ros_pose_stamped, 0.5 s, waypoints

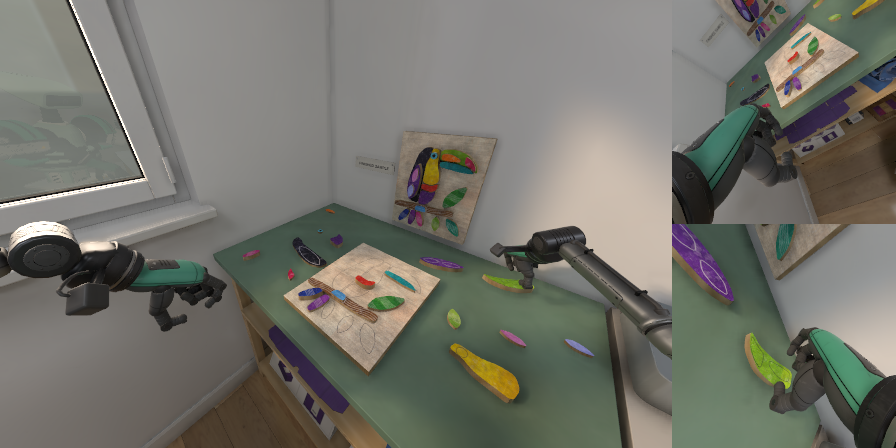R 677 -497 836, -4 -25 -97, 99 -16 0, 29, tips 16 16 107, 16 77 108, 7 44 74, -10 40 66, -21 39 60. L 437 270 945, -1 0 -100, -77 64 1, 17, tips 17 -25 106, 17 -69 108, 6 -43 74, -10 -40 66, -21 -39 60. Base. Camera 167 3 1288, 88 4 -48, 4 -100 -1
right_pose: {position: {x: 0.6774, y: -0.4966, z: 0.8360}, orientation: {x: 0.756, y: 0.642, z: -0.097, w: 0.082}}
right_gripper: {position: 0.0292}
right_thumb: {thumb_x: 0.0159, thumb_y: 0.0165, thumb_z: 0.1071}
right_index: {index_x: 0.0162, index_y: 0.0775, index_z: 0.1076}
right_middle: {middle_x: 0.0066, middle_y: 0.0438, middle_z: 0.0741}
right_ring: {ring_x: -0.0096, ring_y: 0.0405, ring_z: 0.0658}
right_little: {little_x: -0.0215, little_y: 0.0390, little_z: 0.0596}
left_pose: {position: {x: 0.4372, y: 0.2698, z: 0.9453}, orientation: {x: 0.424, y: -0.906, z: -0.003, w: 0.004}}
left_gripper: {position: 0.0169}
left_thumb: {thumb_x: 0.0169, thumb_y: -0.0245, thumb_z: 0.1064}
left_index: {index_x: 0.0169, index_y: -0.0694, index_z: 0.1076}
left_middle: {middle_x: 0.0063, middle_y: -0.0435, middle_z: 0.0741}
left_ring: {ring_x: -0.0099, ring_y: -0.0403, ring_z: 0.0660}
left_little: {little_x: -0.0209, little_y: -0.0387, little_z: 0.0596}
base: {forward: 0.0000, left: 0.0000, turn_left: 0.000}

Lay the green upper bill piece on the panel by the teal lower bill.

right_pose: {position: {x: 0.6771, y: -0.4973, z: 0.8010}, orientation: {x: 0.758, y: 0.638, z: -0.100, w: 0.085}}
right_gripper: {position: 0.0294}
right_thumb: {thumb_x: 0.0157, thumb_y: 0.0161, thumb_z: 0.1073}
right_index: {index_x: 0.0162, index_y: 0.0773, index_z: 0.1076}
right_middle: {middle_x: 0.0066, middle_y: 0.0438, middle_z: 0.0735}
right_ring: {ring_x: -0.0096, ring_y: 0.0402, ring_z: 0.0652}
right_little: {little_x: -0.0213, little_y: 0.0390, little_z: 0.0597}
left_gripper: {position: 0.0168}
left_thumb: {thumb_x: 0.0168, thumb_y: -0.0246, thumb_z: 0.1063}
left_index: {index_x: 0.0166, index_y: -0.0700, index_z: 0.1083}
left_middle: {middle_x: 0.0063, middle_y: -0.0435, middle_z: 0.0742}
left_little: {little_x: -0.0214, little_y: -0.0390, little_z: 0.0589}
